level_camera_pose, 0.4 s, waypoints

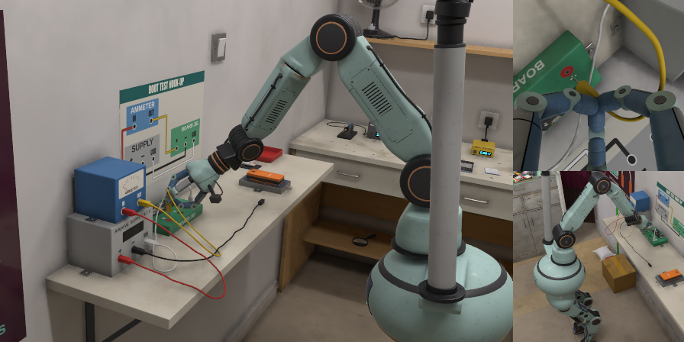R -186 558 1337, -75 66 -7, -65 -75 -10, 1, tips 0 -9 131, 9 2 134, -8 2 134. Base. Camera 644, 2 33 95, 100 -7 0
R453639584425566493435425490001t500500500i500500500m500500500 B500500500

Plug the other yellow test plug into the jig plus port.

R454641585425565492435424492000t500503499i492498495m509497494
